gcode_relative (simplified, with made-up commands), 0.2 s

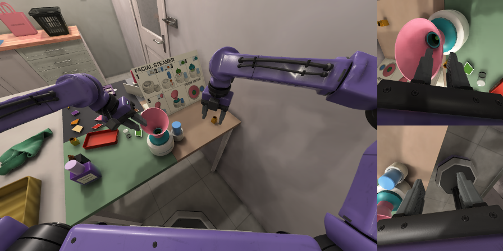R 479 -79 202, 0 0 -100, -40 -92 0, 58. L 439 206 192, 21 -40 -89, -31 83 -45, 27. Base. Camera 127 4 568, 64 2 -77, 4 -100 0

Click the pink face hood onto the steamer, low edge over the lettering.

T2 G91 G1 X6.5 Y-11.1 Z11.3 A6.2 B3.2 C0.2 S27.0
